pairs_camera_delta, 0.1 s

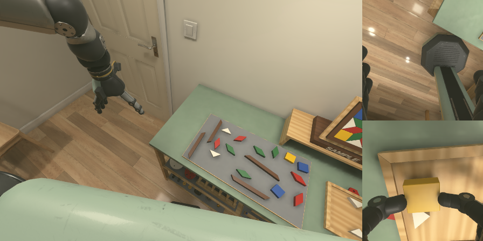R 785 367 577, 0 57 82, -53 69 -49, 34, tips 0 -27 129, 23 83 143, 0 25 131, -23 87 142. L -219 -45 534, 0 58 82, 99 14 -10, 126, tips 0 76 145, 23 -74 147, 0 -74 147, -23 -74 147. Base. Camera 731, 0 -58 -82

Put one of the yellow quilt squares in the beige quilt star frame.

R: position x=-2 y=+0 z=+1 grip=-15 thumb thumb_x=+0 thumb_y=+4 thumb_z=-2 index index_x=+0 index_y=+0 index_z=+0 middle middle_x=+0 middle_y=-6 middle_z=-2 ring ring_x=+0 ring_y=+4 ring_z=-3 | L: position x=+0 y=+0 z=+0 rotation rx=+0.0 ry=+0.1 rz=+0.0 | base forward=+0 left=+0 turn_left=+0.0
